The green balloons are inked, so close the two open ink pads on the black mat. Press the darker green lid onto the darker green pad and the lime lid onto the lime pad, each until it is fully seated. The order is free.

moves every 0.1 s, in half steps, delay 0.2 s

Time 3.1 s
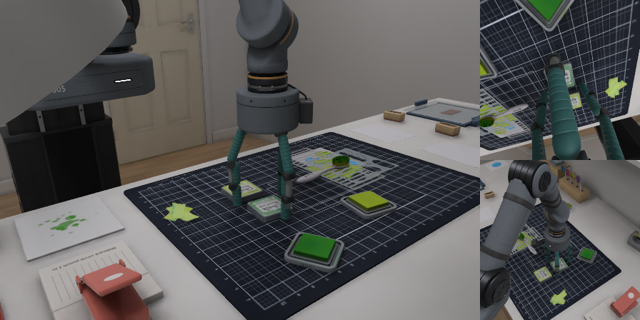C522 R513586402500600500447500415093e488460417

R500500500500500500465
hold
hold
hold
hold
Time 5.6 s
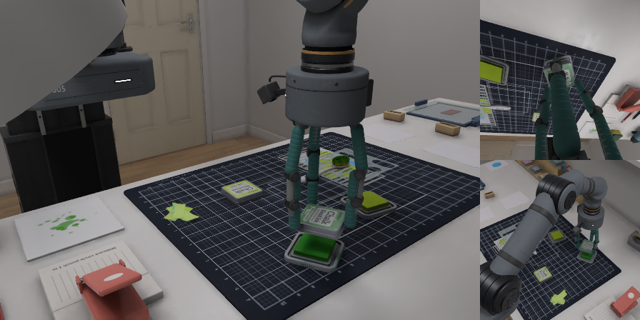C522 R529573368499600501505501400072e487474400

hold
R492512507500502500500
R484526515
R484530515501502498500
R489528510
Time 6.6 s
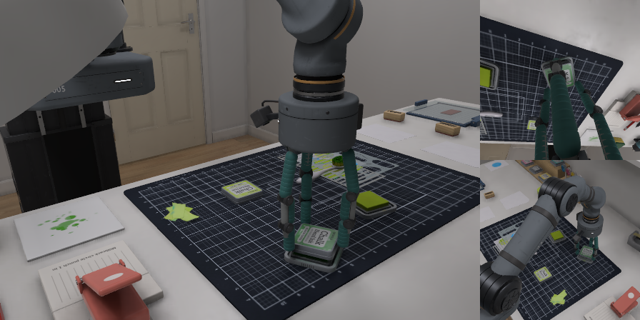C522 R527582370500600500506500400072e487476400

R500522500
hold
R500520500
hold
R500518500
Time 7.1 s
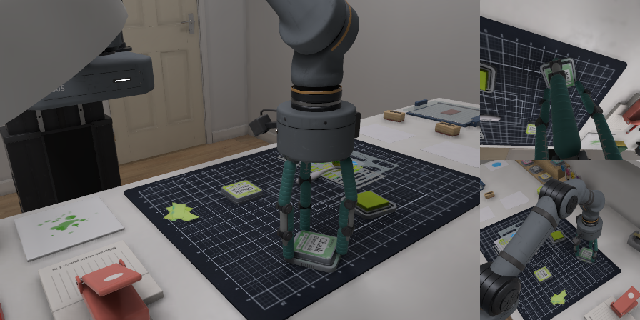C522 R527585370500600500506500400072e488478399

hold
hold
R500508500
R500500500
R500492500
R500484500
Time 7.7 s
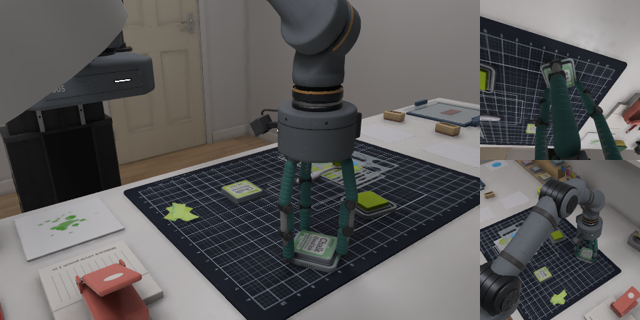C522 R527585370500600500506500400072e488478399

R500486500
hold
hold
R500500500
R500504500
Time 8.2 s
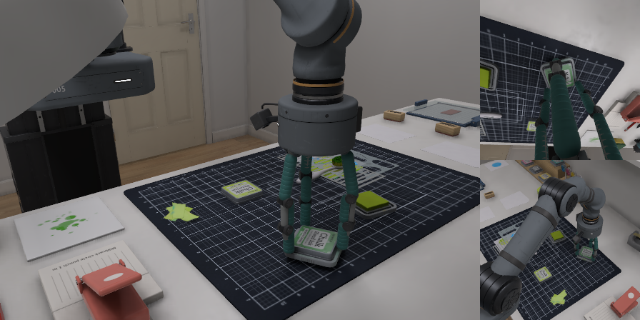C522 R527583370500600500506500400072e487476400

R500514500
R500516500
hold
R500502500
hold
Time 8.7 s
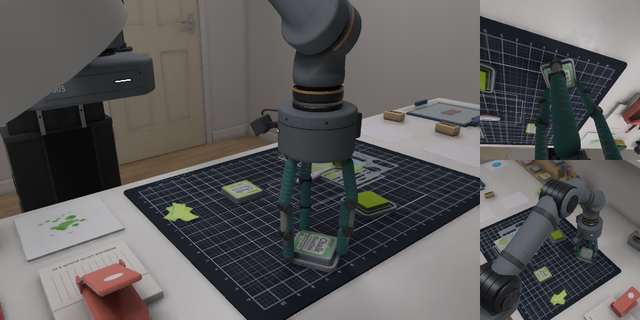C522 R527585370500600500506500400072e488477399

hold
R500502500500500500510
hold
hold
hold
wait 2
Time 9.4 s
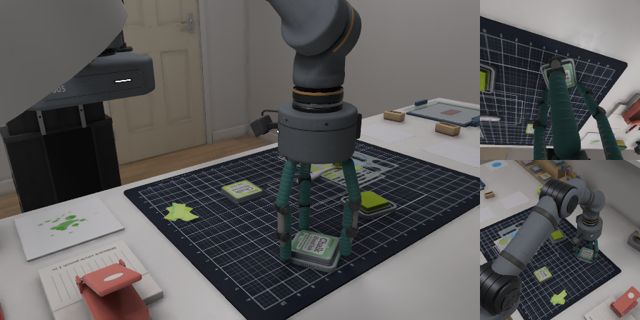C522 R527585370500600500506500400082e488477399

R498478504500500500511
R494454513500504500500
R483442532500512500500
R474442552500520500500
R465454570502524501500
R459468580502526501500
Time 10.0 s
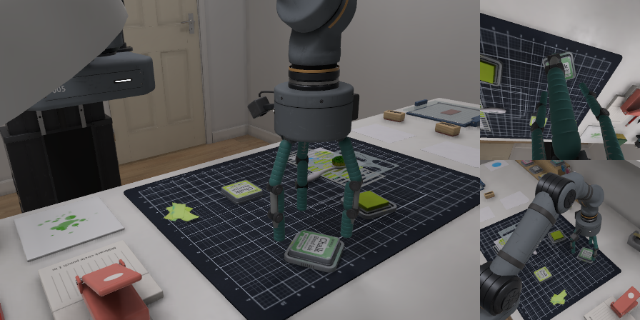C522 R525577373500600500502500400093e486470402

R456482585501528503500
R455490587501528503500
R454498589501526503500
R454502589502526501500
R456506585504526502500e493472554
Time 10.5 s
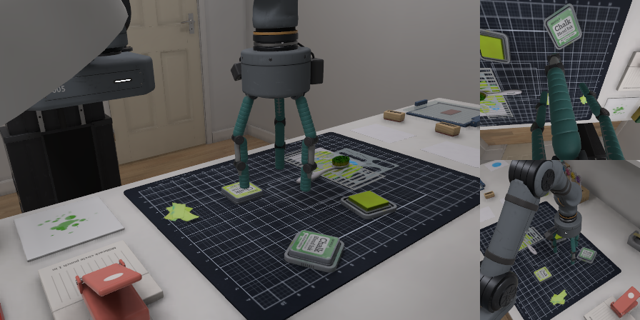C522 R515569394501600499478499403093e479452416

R458506582504524502500
R465508572501520503500
R470508555501516503500
R481504531502510501500
hold
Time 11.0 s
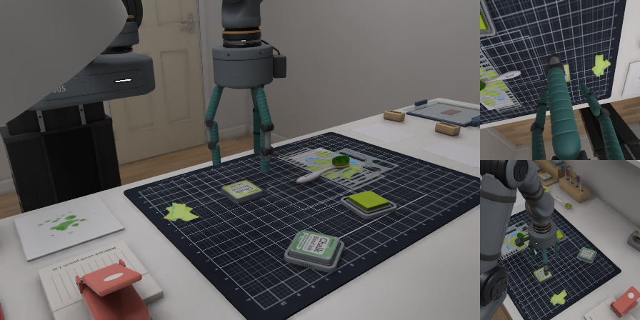C522 R503570416501600500456500410093e476445430

hold
hold
R500522500
R498542499
R499546497
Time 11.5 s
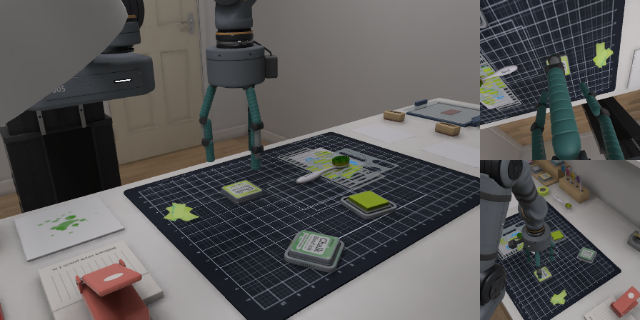C522 R501570420500600500452500412093e476444432

R501540498
R500534500
R500530500
R500524500
R500518500
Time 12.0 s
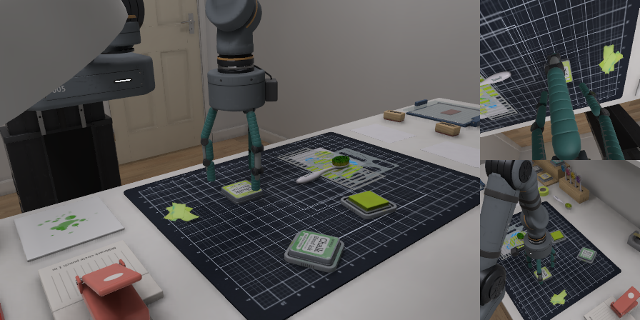C522 R501581420500600500452500412093e484451428

R500510500
hold
hold
hold
R500500500500500500465
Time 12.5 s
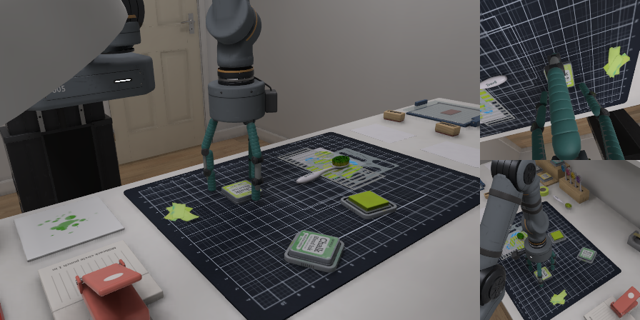C522 R501585420500600500452500412093e487454426

hold
hold
hold
hold
hold
hold
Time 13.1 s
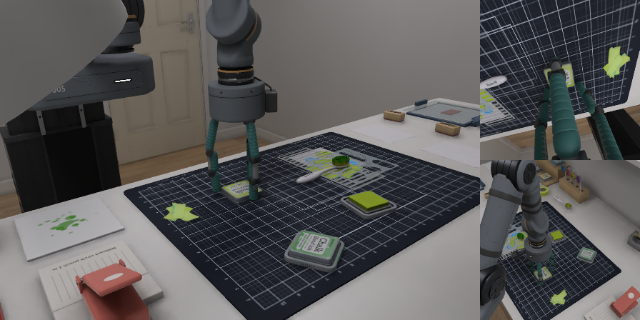C522 R501585420500600500452500412074e487454426

hold
hold
hold
hold
hold
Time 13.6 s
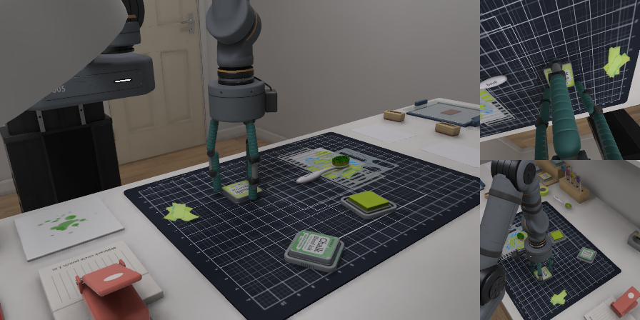C522 R501585420500600500452500412072e487454426

R507476499
R518454495
R541446488499502502500
R565450479499504502500
R586464471500506500500
R594476469500506500500
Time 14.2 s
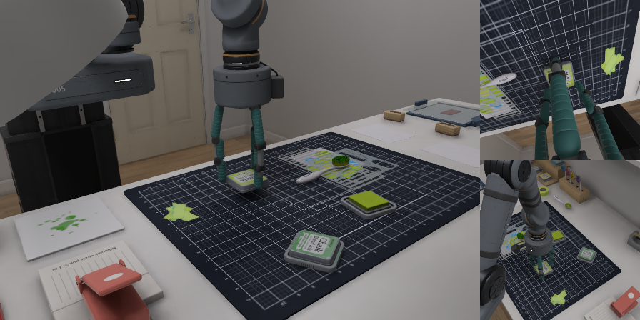C522 R505578418500600500452500413072e483450429

R597488468500504500500
R597494468499504497500
R597500468499504497500
R598502468499504497500
R594506469499504497500
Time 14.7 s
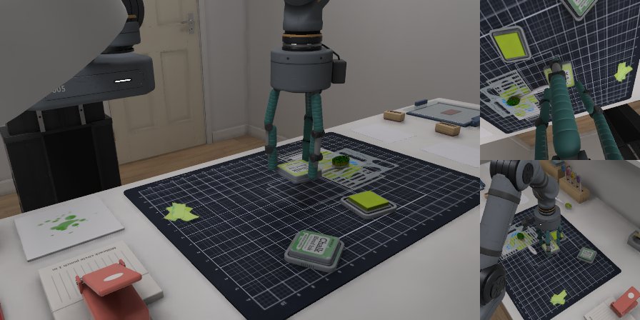C522 R529571410499600500447500415072e491457428

R589508471499506497500
R576508474
R566506477498502495500
R545504483498502495500
hold
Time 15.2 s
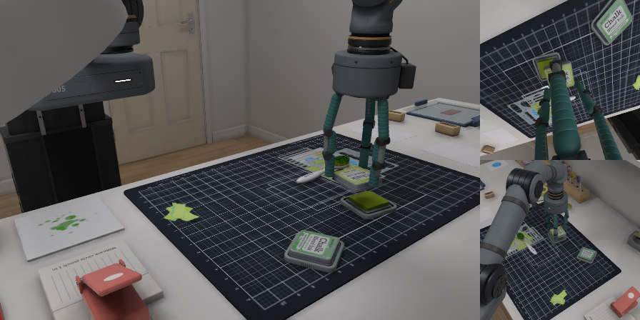C522 R553573403498600501444500417072e503479424

R505500498
hold
hold
R499510506
R497522516500504500500
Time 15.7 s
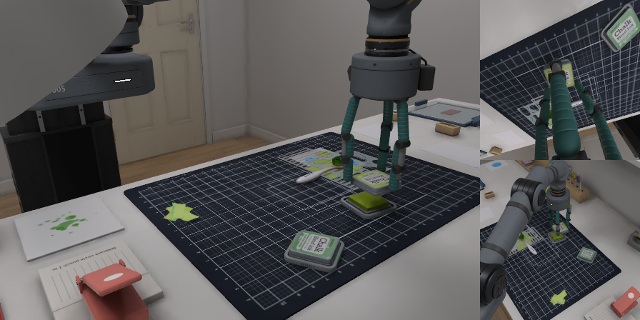C522 R559573401500600500443500418072e505487423

R495528520
R497530516500504500500
R498528508
R498524504
R499520502
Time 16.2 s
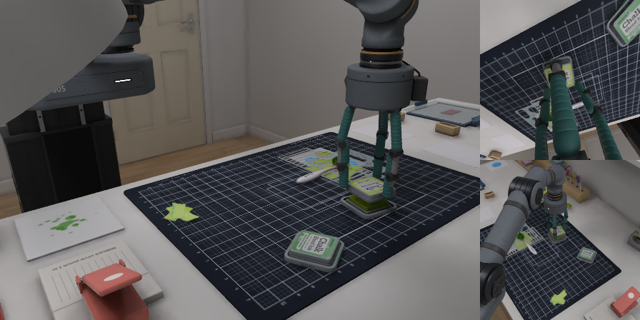C522 R558579404500600500441500419072e506486425

R501518503
R502518501
R501522498
R500520500
hold
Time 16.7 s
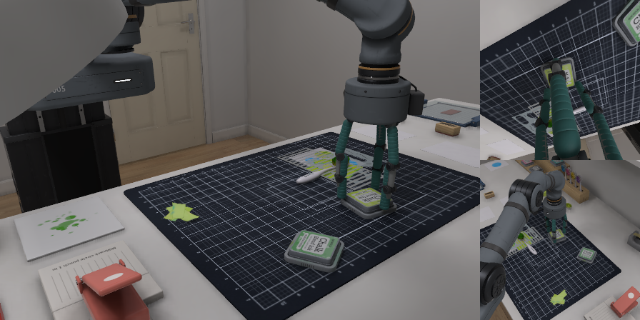C522 R558585405500600500441500420072e506489425

R500520500
hold
hold
R500508500
R500500500
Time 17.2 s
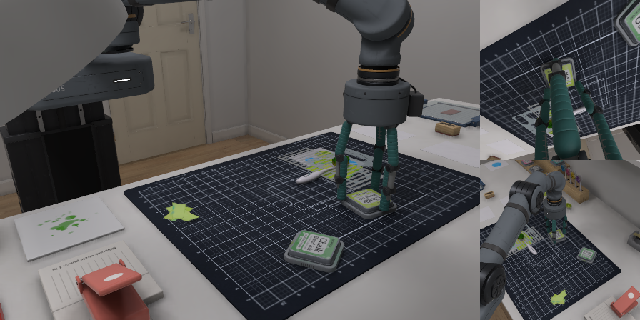C522 R558585405501600500441501420072e506490424

R500490500
R500484500
R500486500
hold
hold
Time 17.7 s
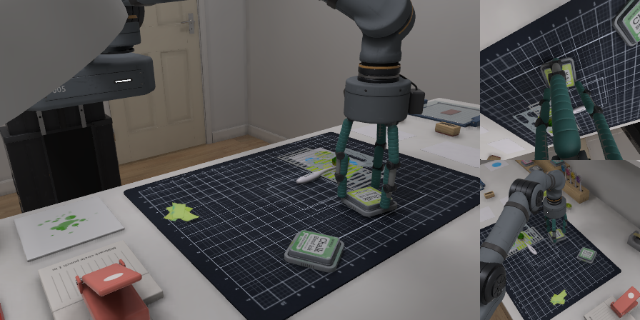C522 R558583405500600500441500420072e506488425

hold
hold
R500510500
R500518500
R500514500
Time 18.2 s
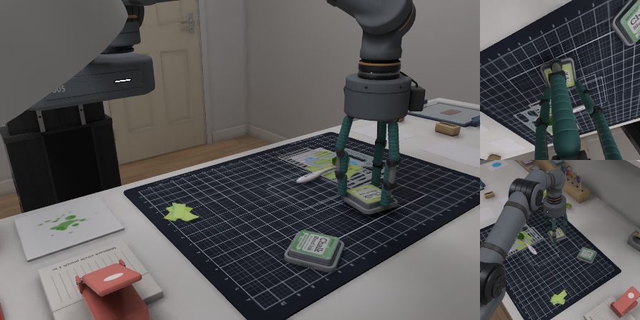C522 R558583405500600500441500420072e506488425

hold
hold
R500502500500500500510
hold
hold
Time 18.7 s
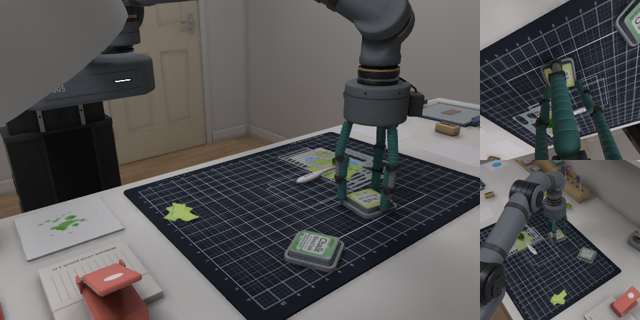C522 R558585405500600500441500420072e506489425

R500500500
hold
hold
R500468500500500500511
R500434500
R500406500
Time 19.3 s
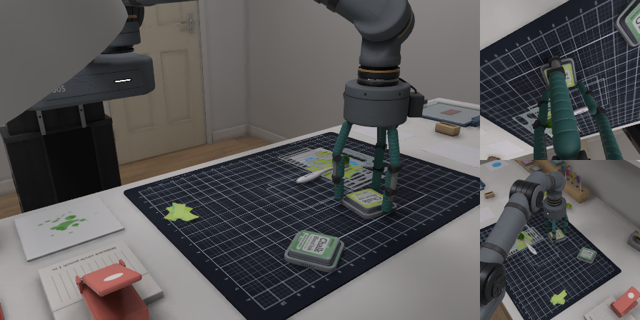C522 R558585405500600500441500420082e506489425

R497400501
R498410499
R500428500
R500460500
hold
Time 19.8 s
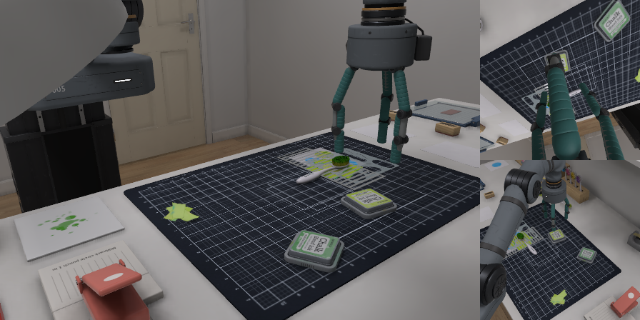C522 R558561405501600500441501420093e503477426

hold
R500500500
hold
hold
hold
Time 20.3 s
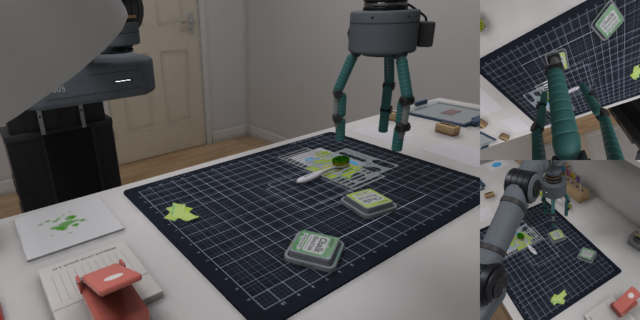C522 R558557405500600500441500420093e503477426

hold
hold
hold
hold
hold
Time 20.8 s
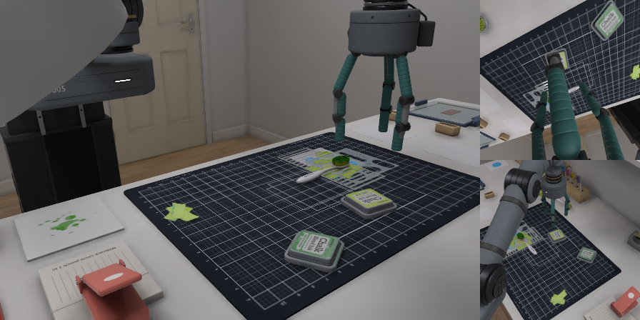C522 R558557405500600500441500420093e503477426

hold
hold
hold
hold
hold
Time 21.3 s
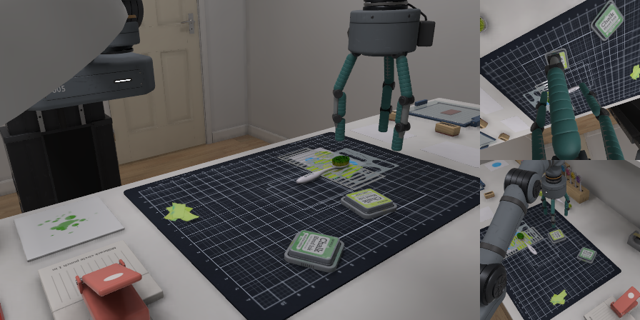C522 R558557405500600500441500420093e503477426

done
